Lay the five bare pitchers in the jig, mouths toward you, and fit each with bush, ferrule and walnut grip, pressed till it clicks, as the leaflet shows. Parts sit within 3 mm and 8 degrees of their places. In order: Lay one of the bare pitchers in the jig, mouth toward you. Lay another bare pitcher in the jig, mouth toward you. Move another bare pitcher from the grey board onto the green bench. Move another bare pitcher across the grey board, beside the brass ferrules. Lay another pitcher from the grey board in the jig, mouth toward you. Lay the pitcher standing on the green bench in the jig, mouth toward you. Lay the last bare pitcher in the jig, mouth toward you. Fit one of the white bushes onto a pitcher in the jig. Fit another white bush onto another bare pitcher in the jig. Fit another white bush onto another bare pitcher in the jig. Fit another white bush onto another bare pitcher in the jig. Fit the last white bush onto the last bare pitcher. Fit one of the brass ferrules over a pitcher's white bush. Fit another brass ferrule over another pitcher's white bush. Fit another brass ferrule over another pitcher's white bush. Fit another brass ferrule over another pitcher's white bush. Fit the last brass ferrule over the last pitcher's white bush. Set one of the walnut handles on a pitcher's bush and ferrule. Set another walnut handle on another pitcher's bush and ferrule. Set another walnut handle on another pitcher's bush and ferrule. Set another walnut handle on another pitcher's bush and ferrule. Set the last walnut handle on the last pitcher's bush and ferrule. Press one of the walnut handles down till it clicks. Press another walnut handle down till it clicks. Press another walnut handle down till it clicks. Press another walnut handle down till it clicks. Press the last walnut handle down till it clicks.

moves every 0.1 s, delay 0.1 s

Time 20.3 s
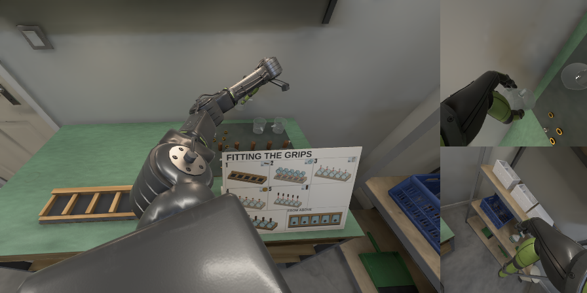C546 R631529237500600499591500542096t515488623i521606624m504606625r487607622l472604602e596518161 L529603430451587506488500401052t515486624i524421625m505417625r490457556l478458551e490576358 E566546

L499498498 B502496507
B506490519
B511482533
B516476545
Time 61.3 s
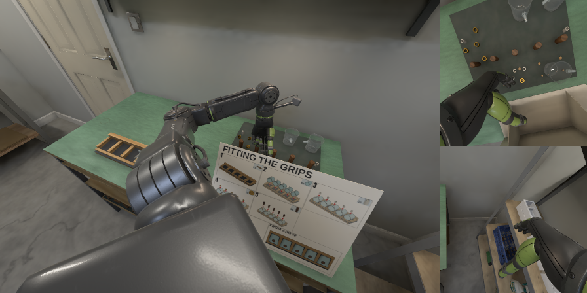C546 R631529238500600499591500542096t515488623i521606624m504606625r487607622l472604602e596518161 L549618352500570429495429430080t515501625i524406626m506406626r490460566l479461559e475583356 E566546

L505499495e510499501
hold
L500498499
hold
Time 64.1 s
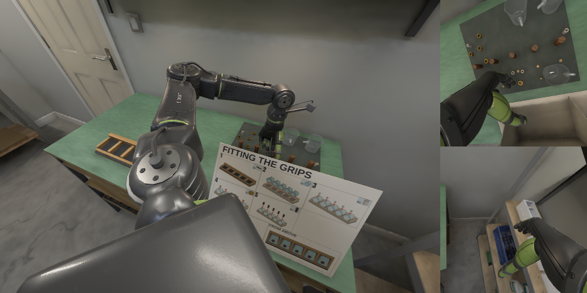C546 R631529238500600500591500542096t515488623i521606624m504606625r487607622l472604602e596518161 L551619351498574433497433426080t515501625i523406626m506406626r490460566l479461559e475552361 E566546

L515499489510499507500
L530499480519497514500
L537498479522495515500e573484493
L537499483523493513500e572486486
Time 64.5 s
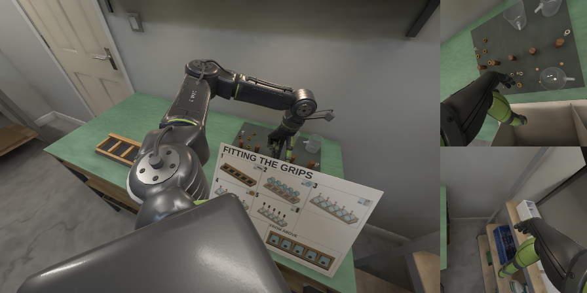C546 R631529237500600499591500542096t515488623i521606624m504606625r487607622l472604602e596518161 L561619346487586450510451414080t515501625i524406626m506406626r490460566l479461559e496548360 E566546

L536499487522491512500e570490479
L533500490521490511500e567496473
L529500492519491509500
L525500493516492507500
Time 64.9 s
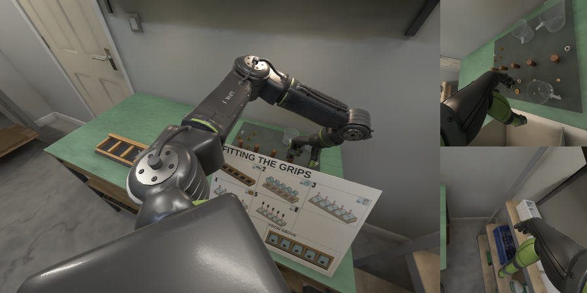C546 R631529238500600500591500542096t515488623i521606624m504606625r487607622l472604602e595518161 L575620343477594477529484406080t515501625i524406626m506406626r490460566l479461559e524545350 E566546

L519505495513494506500
L514510496509495504500
L508511498505497502500
L502510500
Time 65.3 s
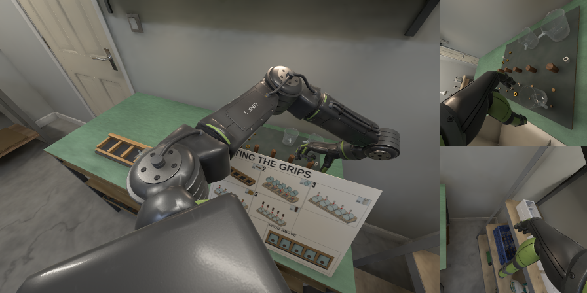C546 R631529237500600500591500542096t515488623i521606624m504606625r487607622l472604602e595518161 L582624342471595488537500407080t515501625i524406626m506406626r490460566l479461559e536549341 E566546

L499507500
L499503500
L499501500
hold
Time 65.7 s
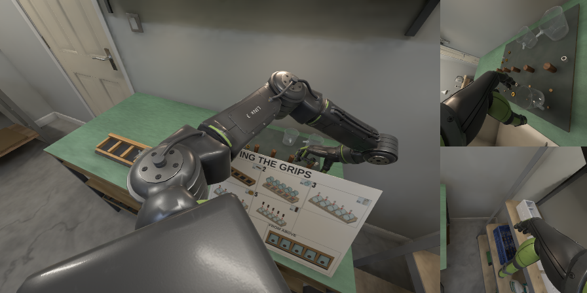C546 R631529237500600500591500542096t515488623i521606624m504606625r487607622l472604602e595518161 L582626342471595489536500407080t515501625i524406626m506406626r490460566l479461559e537551341 E566546

hold
hold
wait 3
L498498500
hold
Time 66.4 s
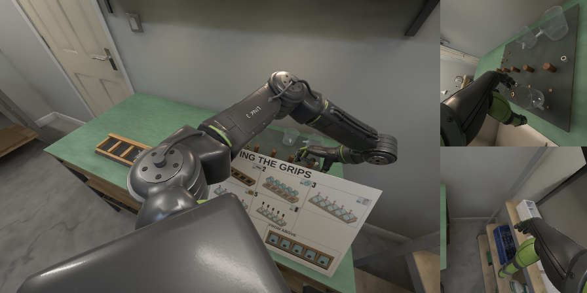C546 R631529237500600500591500542096t515488623i521606624m504606625r487607622l472604602e595518161 L582626342471595489536500407080t515501625i524406626m506406626r490460566l479461559e536550341 E566546

hold
hold
L498508502500499500500
L496516504
L496521504500499500500
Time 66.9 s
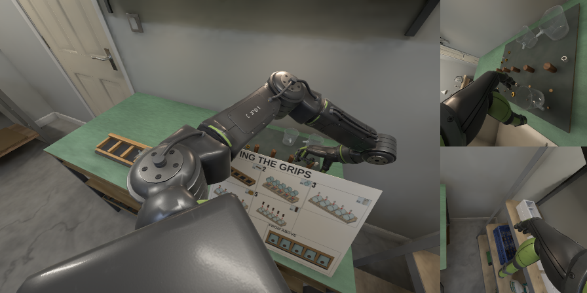C546 R631529237500600500591500542096t515488623i521606624m504606625r487607622l472604602e595518161 L582629343471595488537500407080t515501625i524406626m506406626r490460566l479461559e536553341 E566546

L498520503
L499517500e505507495
L499511500e506505495
L499505500
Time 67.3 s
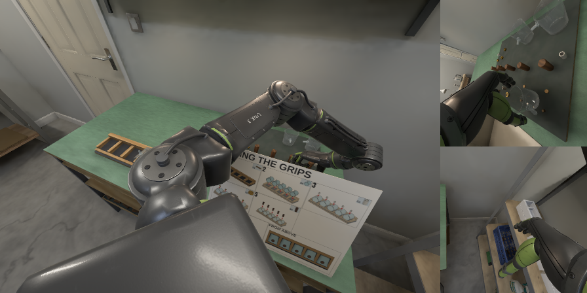C546 R631529237500600500591500542096t515488623i521606624m504606625r487607622l472604602e595518161 L581637344471595488538500407080t515501625i524406626m506406626r490460566l479461559e538556340 E566546

hold
hold
Lt500495500i500505500m500505500
Lt500489500i500511500m500511500
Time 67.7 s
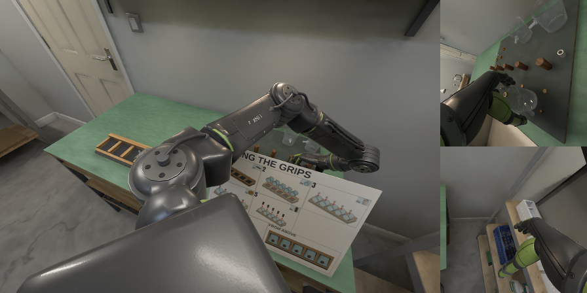C546 R631529237500600500591500542096t515488623i521606624m504606625r487607622l472604602e595518161 L581638344472595488538500407078t515500625i523407626m506407626r490460566l479461559e538557340 E566546

L499499499i500511500m500511500
Lt500490500i500511500m500512500
Lt500491500i500511500m500512500
Lt500496500i500501500m500503499
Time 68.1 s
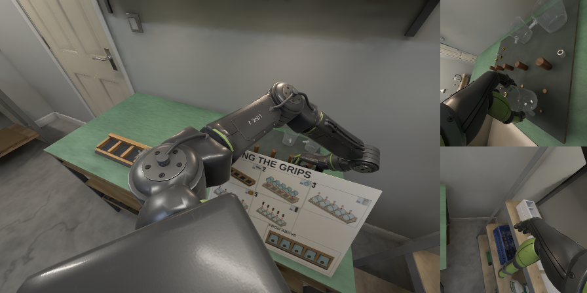C546 R631529237500600500591500542096t515488623i521606624m504606625r487607622l472604602e595518161 L581638344472595488538500407058t515491625i524419626m506419626r490460566l479461559e538557340 E566546

Lt501482498i499505499m500507497r500499498l500500498
Lt502468494i499511498m500512496r500500497
Lt502465493i499515498m500516496r500500497l501500497
Lt502464492i499519497m500520495r500500497
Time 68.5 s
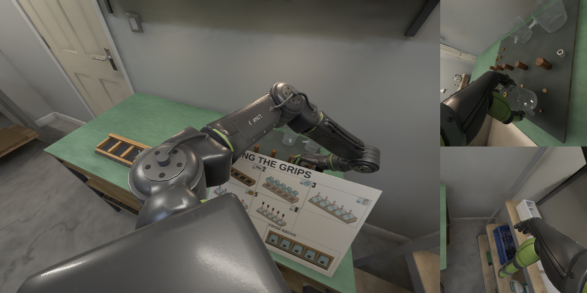C546 R631529237500600500591500542096t515488623i521606624m504606625r487607622l472604602e595518161 L581638344472595488538500407055t515488625i524418625m506418625r490460563l479460557e538557340 E566546

Lr500500497l501499498
Lr500500497l500500498
Lr500500497l500500498
L499497500
L499488500t503464491r500499497l500499498
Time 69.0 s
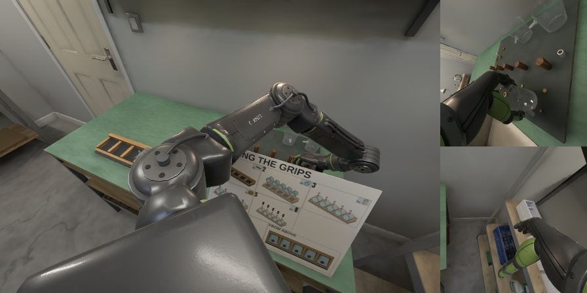C546 R631529237500600500591500542096t515488623i521606624m504606625r487607622l472604602e595518161 L581638344472595488538500407055t515489625i524419625m507419625r490460559l479460554e537557340 E566546

L499477500
L496463501501500499500
L491454506501499497500r500499499l500499498
L477463520503498490500
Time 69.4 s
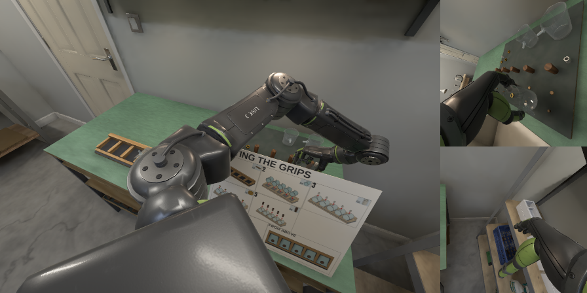C546 R631529237500600500591500542096t515488623i521606624m504606625r487607622l472604602e595518161 L580624345474596489538500408055t515489624i524419625m507419625r490459557l478459552e533549344 E566546

L462479533505497484500e443481535
L453492540505497481500r499499499e430490535
L452498540505497481500e426501529
L452501540505498485500e428505520
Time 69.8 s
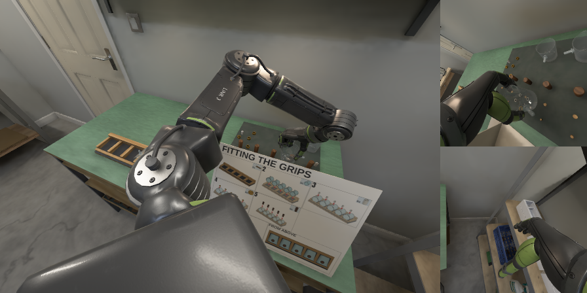C546 R631529237500600500591500542096t515488623i521606624m504606625r487607622l472604602e596518161 L563618361501600496542496409055t515489624i524419625m507419625r490458556l478458551e503544358 E566546

L454502540504499489500
L455501540504500492500
L455500540504502494500
L455501539502503497500
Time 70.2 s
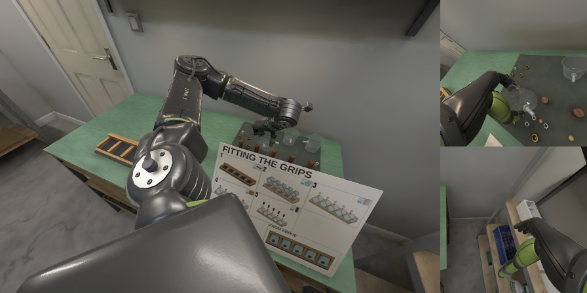C546 R631529238500600500591500542096t515488623i521606624m504606625r487607622l472604602e596518161 L543619379515599502540496409055t515489624i524419625m507419625r489458556l478458551e473549361 E566546

L455501540501504501500
L455500541501505505500
L456500540501506508500
L458501539500508511500
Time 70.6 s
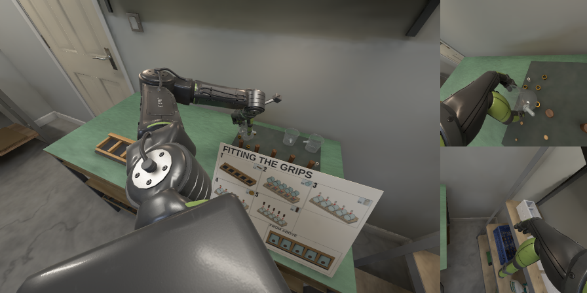C546 R631529238500600500591500542096t515488623i521606624m504606625r487607622l472604602e596518161 L524620397509600501533498406055t515489624i524419625m507419625r489458556l478458551e455556356 E566546

L458501539499509514500
L460500538498510517500
L462502536497510519500
L468509531497509517500
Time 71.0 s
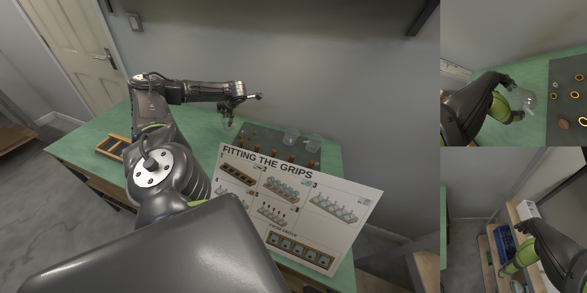C546 R631529238500600500591500542096t515488623i521606624m504606625r487607622l472604602e596518161 L505622415484599498519501402055t515489624i524419625m507419625r489458556l478458551e451556355 E566546

L474517525498508514500
L484525515499505509500
L493528506500503505500
L497522501
